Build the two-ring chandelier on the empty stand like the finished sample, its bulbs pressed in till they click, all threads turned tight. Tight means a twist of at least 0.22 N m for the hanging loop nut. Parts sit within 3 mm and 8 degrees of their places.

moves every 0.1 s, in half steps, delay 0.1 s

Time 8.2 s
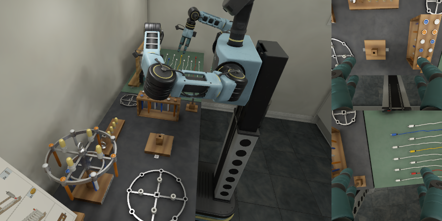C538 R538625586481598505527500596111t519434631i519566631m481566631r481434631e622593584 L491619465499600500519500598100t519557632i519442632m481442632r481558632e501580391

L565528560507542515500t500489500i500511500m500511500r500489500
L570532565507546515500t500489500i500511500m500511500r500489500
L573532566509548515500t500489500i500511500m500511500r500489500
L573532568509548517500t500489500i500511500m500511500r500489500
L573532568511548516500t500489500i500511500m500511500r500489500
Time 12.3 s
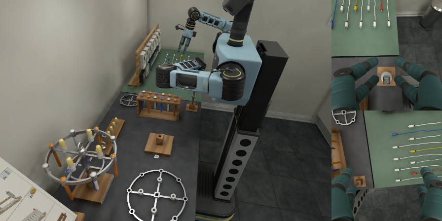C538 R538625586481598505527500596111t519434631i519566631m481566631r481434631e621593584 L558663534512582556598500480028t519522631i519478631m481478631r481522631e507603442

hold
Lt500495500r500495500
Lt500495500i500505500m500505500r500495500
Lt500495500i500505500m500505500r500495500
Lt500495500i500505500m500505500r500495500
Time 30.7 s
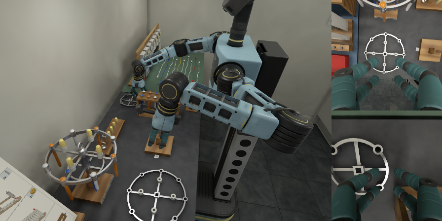C538 R464697542501600500599500484023t519480631i519520631m481520631r481480631e533616562 L500625369480598502509500600027t519522631i519479631m481478631r481521631e582584343

hold
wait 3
R503500504
R503500506 L503500504
hold
hold
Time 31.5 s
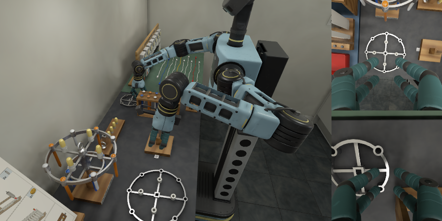C538 R464697542500600500599500483023t519480631i519520631m481520631r481480631e534617562 L500625369480598502508500600027t519522631i519479631m481478631r481521631e582584343

hold
hold
R502518502
R500536502
R500548500
R500548500500500502500
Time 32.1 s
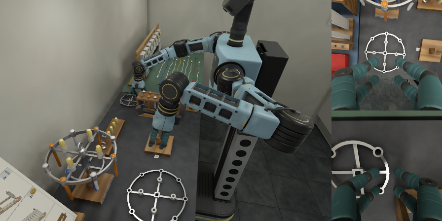C538 R464700543501600500599499483023t519480631i519520631m481520631r481480631e533618561 L500625369480598502508500600027t519522631i519479631m481478631r481521631e582584343

R502544500
R502540500
R502528502
hold
hold
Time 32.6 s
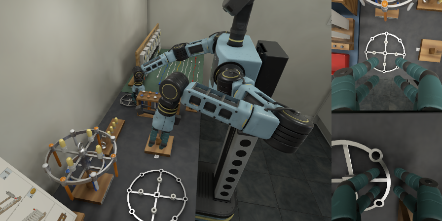C538 R464708543500600500599500483023t519480631i519520631m481520631r481480631e532621557 L500625369480598502508500600027t519522631i519479631m481478631r481521631e582584343

Rt500505500i500495500m500495500r500505500
L502498502
Rt500505500i500495500m500495500r500505500
Rt500505500i500495500m500495500r500505500
Rt500505500i500495500m500495500r500505500
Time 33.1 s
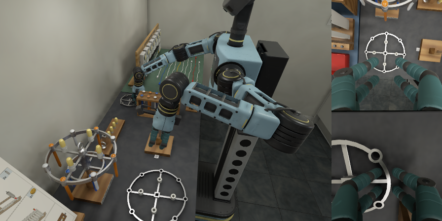C538 R464709543500600500599500483014t519485631i519516631m481517631r481484631e532622556 L500625369480598502508500600027t519522631i519479631m481478631r481521631e582584343

Rt500505500i500495500m500494500r500505500
Rt500506500i500495500m500494500r500505500
Rt500506500i500494500m500494500r500505500
R502502502t500501500i500499500m500497500r500505500
Rt500507496i500489495m500489495r500509496
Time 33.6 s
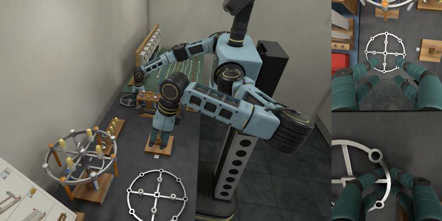C538 R464708543500600500599500483003t519492632i519511632m481511632r481491632e532622556 L500625369480598502508500600027t519522631i519479631m481478631r481521631e582584343

Rt500521488i500470481m500470482r500528482
Rt500531478i500457464m500457464r500541464
Rt500533475i500454457m500455458r500544458
Ri500455458r500543459
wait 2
R502482502
R502464502
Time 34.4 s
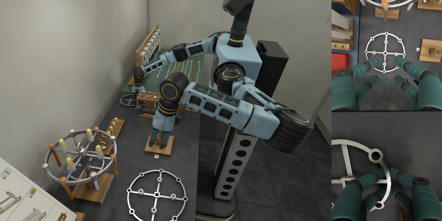C538 R464709543500600500599500483000t518494630i519509631m481509631r481494630e532622556 L500625369480598502508500600027t519522631i519479631m481478631r481521631e582584343

R502448502
R502444502498498500500
R502456502
hold
hold
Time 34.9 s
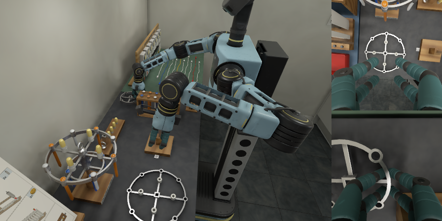C538 R464701543500600500599500484000t518494630i519509631m481509631r481494630e533618561 L500625369480598502508500600027t519522631i519479631m481478631r481521631e582584343

hold
R502498500500500502500
hold
hold
R502498502
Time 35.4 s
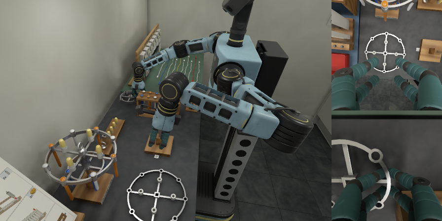C538 R464700543500600500599500484000t518494630i519509631m481509631r481493630e534618561 L500625369480598502508500600027t519522631i519479631m481478631r481521631e582584343

R502494502
R504476497500498502500
R505452493500494502500
R508418486500488502500
R511390484500484500500
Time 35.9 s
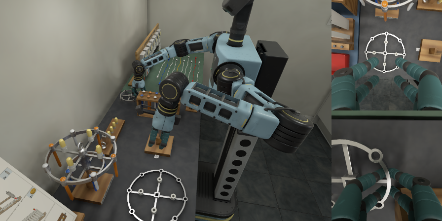C538 R464696542500600500599500485000t518494630i519509631m481509631r481494630e534617563 L500625369480598502508500600027t519522631i519479631m481478631r481521631e582584343

R513366479500480500500
R512356478500478500500
R512350478500478500500
R514350477500478500500t501531477r500543458
R514350475498478500500
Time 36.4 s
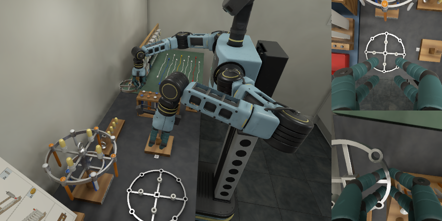C538 R466671538499600500600501499000t518494630i519509631m481509630r481493630e536607569 L500625369480598502508500600027t519522631i519479631m481478631r481521631e582584343

R518352473500476500500
R523358459500470500500
R531370444500462500500
R538398426500456500500
R545428411500452500500
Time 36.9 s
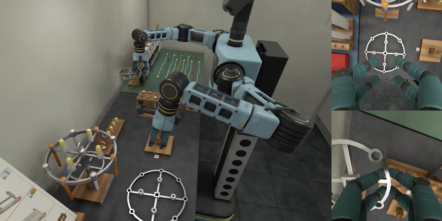C538 R470644531499600500598501518000t519494630i519509631m481509630r481493630e535597571 L500625369480598502508500600027t519522631i519479631m481478631r481521631e582584343

R549458400500450500500
R553480395500448498500e477488474
R554492393500448498500
R554498393498448498500
R554502393498448500500
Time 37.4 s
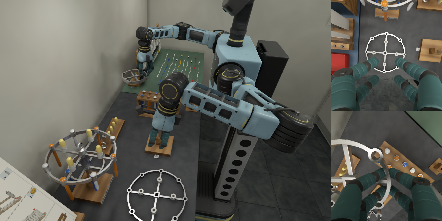C538 R479637511500600501587500549000t519494630i519509631m481509630r481493630e532593567 L500625369480598502508500600027t519522631i519479631m481478631r481521631e582584343

R555502395498448500500
R555504395498448500500
R555504395498448500500
R554506393498448500500
R556506393498448500500
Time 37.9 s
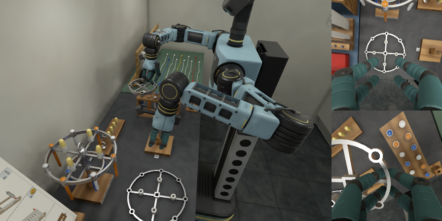C538 R489638490500600500565500576000t519494630i519509631m481509630r481493630e526593558 L500625369480598502508500600027t519522631i519479631m481478631r481521631e582584343

R556506393498448500500
R555506395498448500500
R555504395498450500500
R551504400498452500500
R546504413498458500500
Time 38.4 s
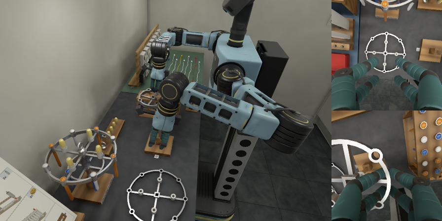C538 R500640469500600500534500594000t519494630i519509631m481509630r481493630e520594544 L500625369480598502508500600027t519522631i519479631m481478631r481521631e582584343

R537502433498466500500
R525502459498478500500
hold
R507498495
hold
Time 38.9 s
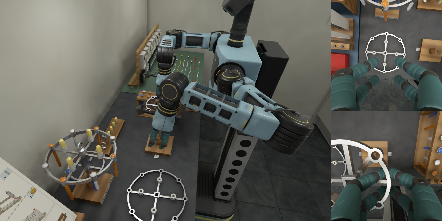C538 R505641458500600500516500599000t519494630i519509631m481509630r481493630e518594533 L500625369480598502508500600027t519522631i519479631m481478631r481521631e582584343

hold
hold
R502510502494502501500
R504520501490502502500
R505528503490502502500
R505530503
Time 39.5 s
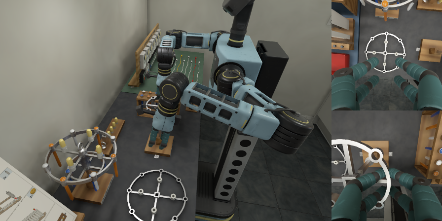C538 R505642458500600498517502599000t519494630i519509631m481509630r481493630e518595534 L500625369480598502508500600027t519522631i519479631m481478631r481521631e582584343

R504530501
R504534501
R504540499
R502552502
R502568502t500531478i500455457m500456459r500543457
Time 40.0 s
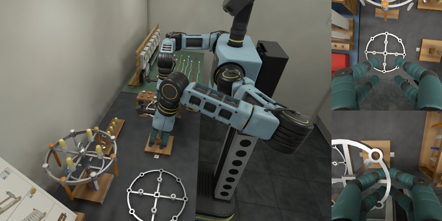C538 R505648458499600496517504598000t519494630i519509631m481509630r481493630e518598536 L500625369480598502508500600027t519522631i519479631m481478631r481521631e582584343

R503580504
R503586504
R502586502
R502574502
R504558501498502502500
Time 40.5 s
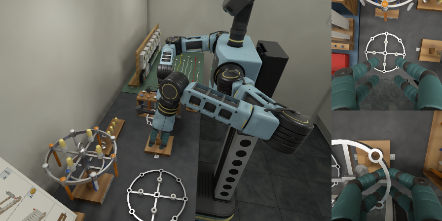C538 R505664458500600496517504598000t518494630i519509631m481509630r481493630e519605536 L500625369480598502508500600027t519522631i519479631m481478631r481521631e582584343

R512534500498514502500
R518514497498526500500
R516504499498526500500
R512500500
R506498501
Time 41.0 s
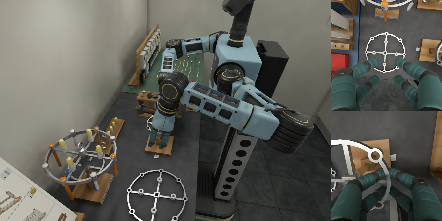C538 R507671457499600496527505596000t518494630i519509631m481509630r481493630e520609535 L500625369480598502508500600027t519522631i519479631m481478631r481521631e582584343

hold
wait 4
R502498502500500500500t500517491i500472483m500473484r500527482
Rt500501500i500501500m500501500r500501500
Rt500498500i500502500m500502500r500498500
Rt500496500i500504500m500504500r500496500
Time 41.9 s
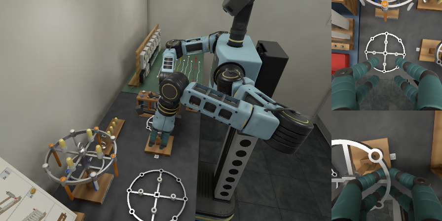C538 R507671457499600496530505595001t518493631i519510631m481510631r481493631e520609535 L500625369480598502508500600027t519522631i519479631m481478631r481521631e582584343

R502500502t500490500i500508500m500509500r500490500
Rt500489500i500509500m500510500r500489500
Rt500493500i500505500m500505500r500492500
Rr500497500
R502486502 L498498514498502500500t500503500i500497500m500497500r500503500
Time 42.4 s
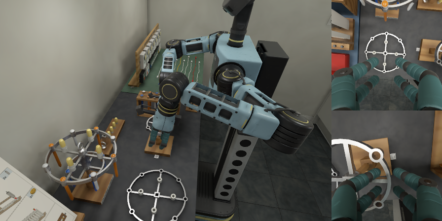C538 R507671457499600495530505595021t518481631i519519631m481520631r481482631e520609535 L500625369480598502508500600027t519522631i519479631m481478631r481521631e582584343

R502464502 L490498536498508502500
R503444520500500502500 L478498569500514502500t500502500
R503434550502500502500 L465498602501522504500
R503438587503500504500 L455498628501526506500
R502444617503500504500 L452500641501530508500
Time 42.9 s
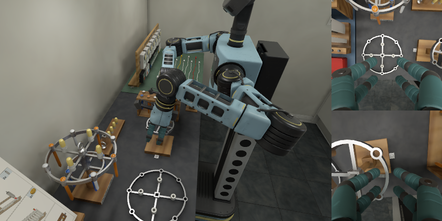C538 R508665459498600496530505595022t518481631i519519631m481519631r481481631e520606538 L497625377479598503514500599033t519524631i519476631m481476631r481524631e575584341

R504452635503498506500 L453498648503532508500
R505456643 L457498650503532508500
R507458645505498505500 L468498652503534508500
R508458647 L480498652503534508500e356532548
R508458647505500505500 L500500652503534508500e370526557
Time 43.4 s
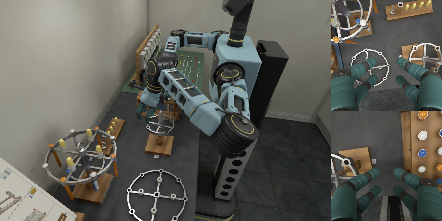C538 R507655484495600497529505596022t518481631i519519631m481519631r481481631e528600560 L487625405477597508534501594033t519524631i519476631m481475631r481524631e546590343

R506458647505500505500 L522500650505532507500e385520563
R510460649 L542506647505532507500e395520571
R514460648505500505500 L554516645505532505500e400520579
R522458646 L559528640505532505500e407520585
R532458645507498505500 L561540638505532505500
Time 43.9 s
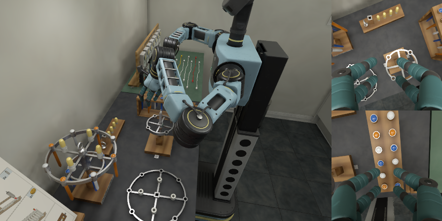C538 R508647512491600499529504596022t518481631i519519631m481519631r481481631e547595582 L490626434475596515554501584033t519524631i519476631m481475631r481524631e523595355

R541458641 L562548633505532505500
R553458637507498505500 L562556631507530505500
R560458634505500505500 L563558629507530505500
R564460633505500505500 L563560627507530505500
R566460631505500505500 L561560627507530503500
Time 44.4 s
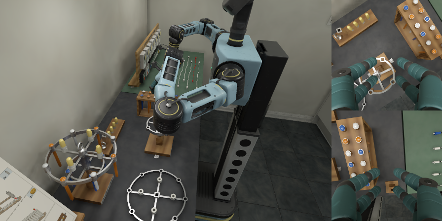C538 R515639540487599501528502596022t518481631i519519631m481519631r481481631e576591593 L501635461476594523570501572033t519524631i519476631m481475631r481524631e507601375

R568458630 L559560628507530503500
R568458630505500503500e644506477 L559562628507530503500
R570458630505500503500 L559562628507530505500
R569460626505500505500 L561562625507530505500
R566462620 L559560626507530505500
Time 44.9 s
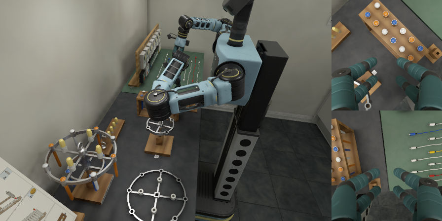C538 R527631565484599504528501596022t518481631i519519631m481519631r481481631e606591591 L512647487479593530583500556033t519524631i519476631m481475631r481524631e500608399

R557466604505500503500 L558560620507530503500
R544474579 L552556613507528503500
R529482552502498502500 L543546594506524501500
L530534568506516501500
L519522541504510501500
